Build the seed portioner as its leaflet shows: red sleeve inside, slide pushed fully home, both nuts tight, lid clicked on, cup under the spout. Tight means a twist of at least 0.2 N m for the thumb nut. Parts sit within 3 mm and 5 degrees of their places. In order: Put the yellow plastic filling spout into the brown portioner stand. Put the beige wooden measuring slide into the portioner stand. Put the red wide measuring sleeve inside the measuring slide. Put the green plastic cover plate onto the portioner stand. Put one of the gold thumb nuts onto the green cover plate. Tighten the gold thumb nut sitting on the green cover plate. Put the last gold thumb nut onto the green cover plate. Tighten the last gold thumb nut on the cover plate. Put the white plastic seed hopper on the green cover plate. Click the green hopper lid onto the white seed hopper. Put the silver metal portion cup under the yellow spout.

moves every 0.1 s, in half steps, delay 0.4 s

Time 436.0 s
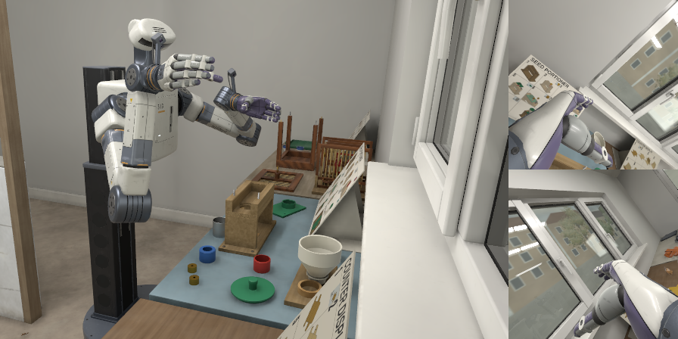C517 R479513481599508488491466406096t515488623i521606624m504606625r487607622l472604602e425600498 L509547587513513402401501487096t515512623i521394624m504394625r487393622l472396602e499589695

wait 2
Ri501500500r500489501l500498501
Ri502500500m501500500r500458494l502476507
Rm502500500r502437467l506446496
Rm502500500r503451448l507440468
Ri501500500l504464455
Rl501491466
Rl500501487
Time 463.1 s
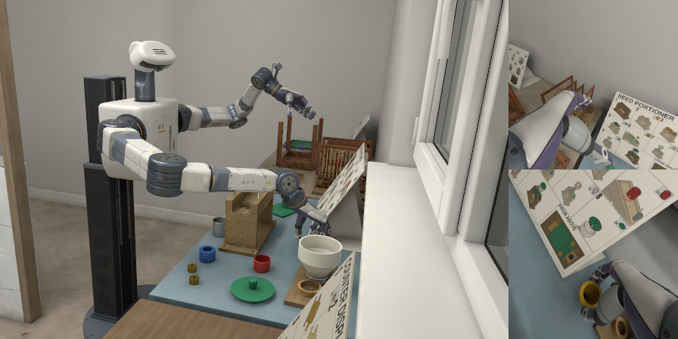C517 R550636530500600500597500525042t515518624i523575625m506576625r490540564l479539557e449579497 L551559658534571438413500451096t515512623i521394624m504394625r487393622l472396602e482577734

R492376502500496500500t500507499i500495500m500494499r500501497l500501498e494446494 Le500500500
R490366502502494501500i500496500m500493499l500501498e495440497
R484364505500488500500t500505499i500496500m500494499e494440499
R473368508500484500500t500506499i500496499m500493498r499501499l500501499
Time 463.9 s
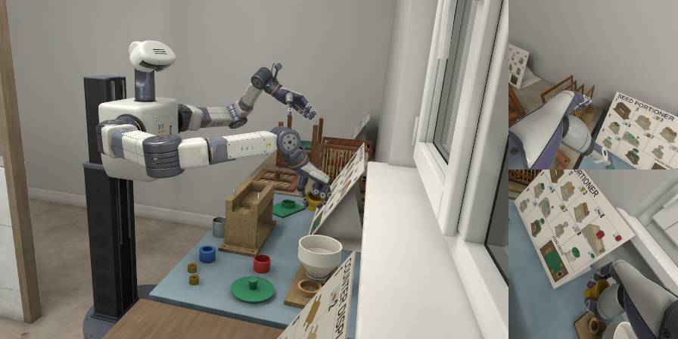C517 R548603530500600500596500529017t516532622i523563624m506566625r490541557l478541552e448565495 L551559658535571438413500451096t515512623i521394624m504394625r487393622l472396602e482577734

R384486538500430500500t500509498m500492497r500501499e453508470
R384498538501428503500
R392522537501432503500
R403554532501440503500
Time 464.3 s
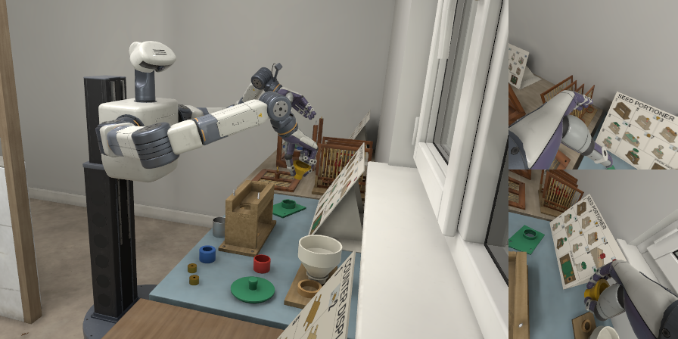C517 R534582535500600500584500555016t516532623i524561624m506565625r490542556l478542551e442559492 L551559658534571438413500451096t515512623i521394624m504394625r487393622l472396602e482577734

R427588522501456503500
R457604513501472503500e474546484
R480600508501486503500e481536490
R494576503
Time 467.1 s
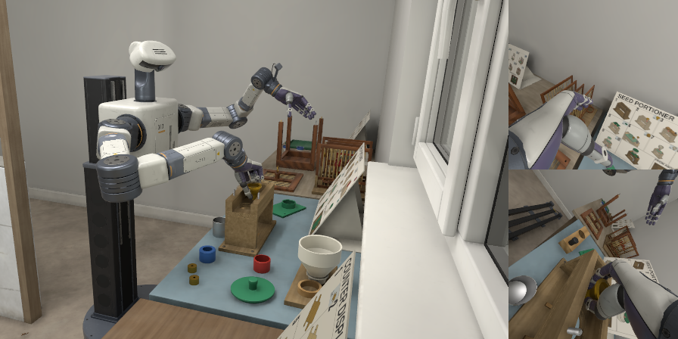C517 R504612560533594499527492596015t515532623i523560624m507565625r490543556l478542551e424578482 L551559658534571438413500451096t515512623i521394624m504394625r487393622l472396602e482577734

hold
R500502500t500505499i500499500m500495498
Rt499500500i500499500m500499500
R500502500t500498500i500502500m500502500
Rt500496500i500504500m500504500
Rt500489500i500513500m500510499r500499502l500499501
Rt500476501i500524501m500521500r500497503l501498505
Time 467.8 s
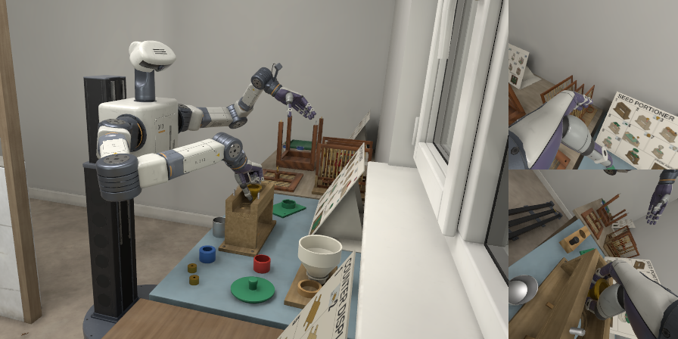C517 R504613560533594499527492596016t515532623i524561624m507566625r490543556l478542551e424577482 L551559658534571438413500451096t515512623i521394624m504394625r487393622l472396602e482577734

Rt500475501i500525501m500521500r500498506l500499503
Rr500499504l501498503
Rl501498503
Rr500500502
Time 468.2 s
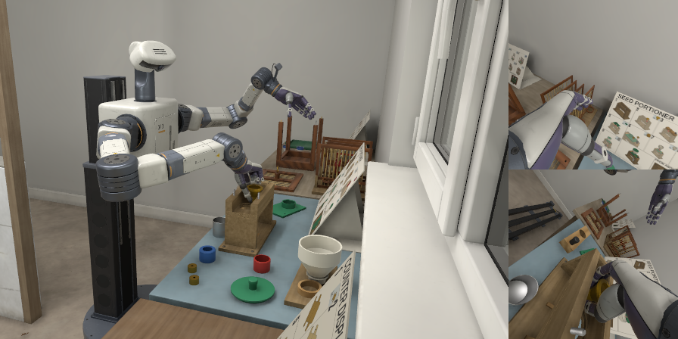C517 R504613560533594499527492596033t515524624i524570625m507574625r490542557l478541552e424577482 L551559658534571438413500451096t515512623i521394624m504394625r487393622l472396602e482577734

R500496500501500503500i500501500r500500502l500500502
R502494501501500507500r500500502
R504490500501500512500r500500502l500500501
R506486501500500513500r500500502l500500501
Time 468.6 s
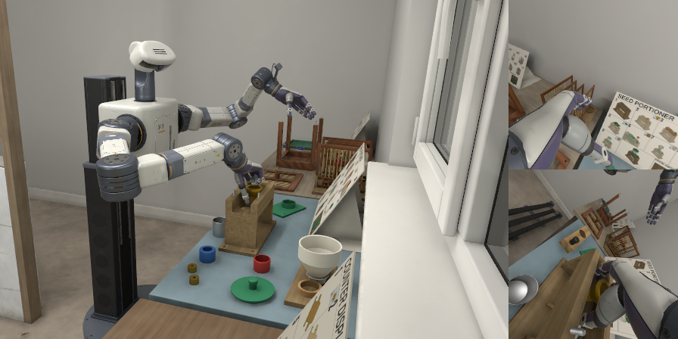C517 R504613560533594499527492596074t515502625i524591626m507592625r490540562l479539557e424577482 L551559658534571438413500451096t515512623i521394624m504394625r487393622l472396602e482577734

R506480501500500516500r500500502l500500501
R507476504500500521500
R508474502500500525500
R510474503502500526500
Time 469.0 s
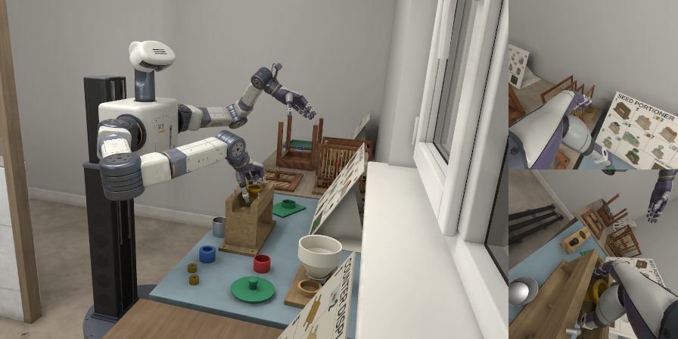C517 R504612560528596499527493596075t515502625i524592626m507592625r490540565l479539558e426577483 L551559658535571438413500451096t515512623i521394624m504394625r487393622l472396602e482577734

R508476502502500526500
R508478502501500523500
R504484500
R502494501499500506500
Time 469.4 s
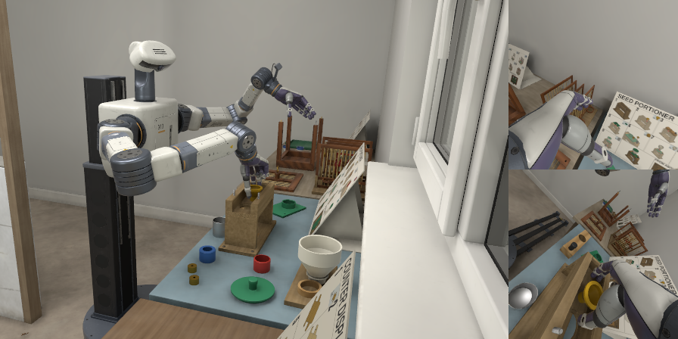C517 R505607560513599500528497596075t515502625i524592626m507592625r490540566l478539559e432574485 L551559658535571438413500451096t515512623i521394624m504394625r487393622l472396602e482577734

hold
hold
hold
R501504498t500504500i500496500m499495500
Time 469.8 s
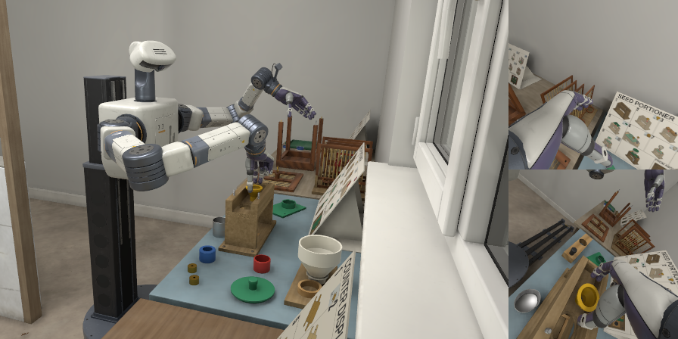C517 R506603561500600501528499596075t515502625i524592626m507592625r490540566l478539559e438572489 L551560658534571438413500451096t515512623i521394624m504394625r487393622l472396602e482577734

R500508496
R500510496i500496500m500495500
Rt500503500i500496500m500495500
Rt500504500i500496500m500495500
Ri500496500m500495500
Rt500504500i500496500m500495500
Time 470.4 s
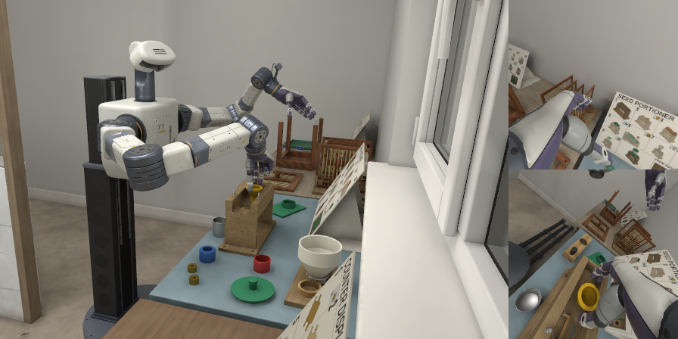C517 R506604560500600500528500596069t515505625i524589626m506588625r490540566l478539559e438572489 L551559658534571438413500451096t515512623i521394624m504394625r487393622l472396602e482577734

Rt500504500i500496500m500495500
Rt500504500i500495500m500495500
Rt500504500i500495500m500495500
Rt500499500i500495500m501500500
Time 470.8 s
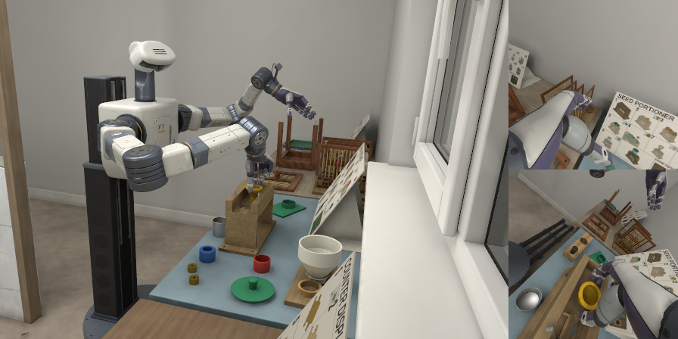C517 R506605560500600500528500596060t515508625i524584626m506582625r490540566l478539559e438573489 L551560658534571438413500451096t515512623i521394624m504394625r487393622l472396602e482577734

Ri500495500m500501500
Rt500501500i500499500m500499500
Rt501508499i500499499m500496499r500500499
Rt501513499i500497499m500494499r500500497l501501498
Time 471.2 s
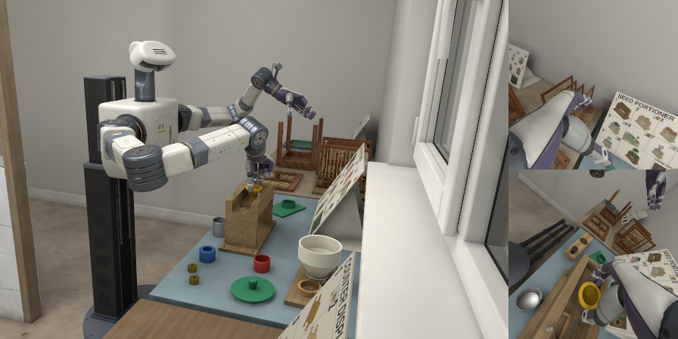C517 R506605560500600500528500596051t515512625i524578626m506577625r490540566l478539559e438573489 L551559658534571438413500451096t515512623i521394624m504394625r487393622l472396602e482577734

Rt501513499i499495499m500494499
Rt500511499r500500497l501501497
R496496491t500512499i499493500m500493499r500500497
R491488475i500493499r500500497l500500498
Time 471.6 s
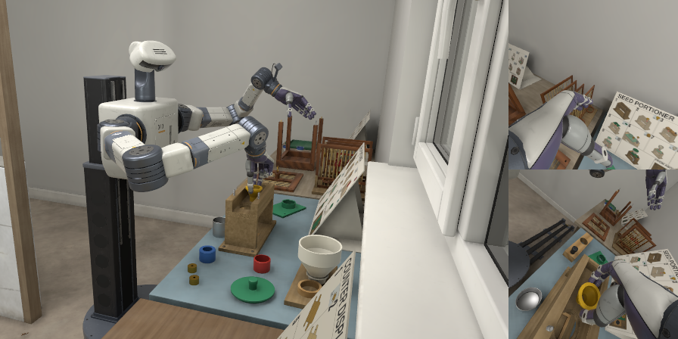C517 R506605560500600500528500596050t515511625i524576626m506576625r490540566l478539559e438573489 L551559658534571438413500451096t515512623i521394624m504394625r487393622l472396602e482577734

R484484458r500500497l500500498
R480490448e461492479
R480502448r500501497l500501498
R484510458
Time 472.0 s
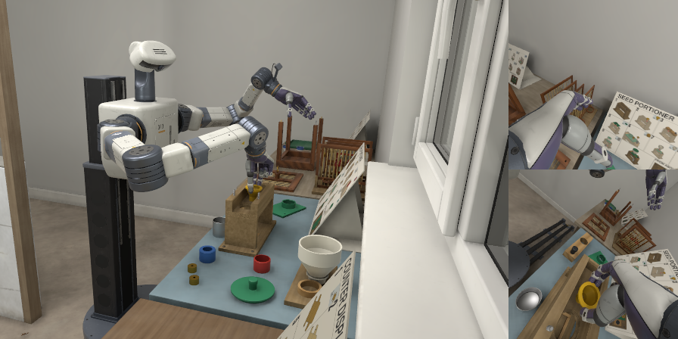C517 R506604560500600500528500596048t515513624i523576625m507576626r490540562l479540556e438573489 L551560658534571438413500451096t515512623i521394624m504394625r487393622l472396602e482577734

R489514474l500501498
Rr499501498l500501498
R499502497
hold
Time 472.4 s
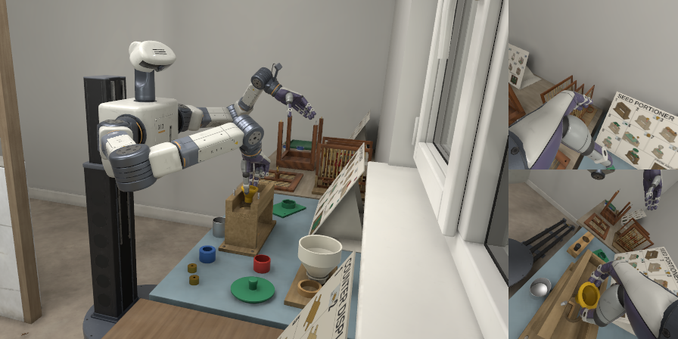C517 R502603550500600500528500596048t515513625i524575625m507575626r491540559l479540554e431572485 L551559658534571438413500451096t515512623i521394624m504394625r487393622l472396602e482577734

Rm499494498r500502499
hold
hold
R500516500498500495500
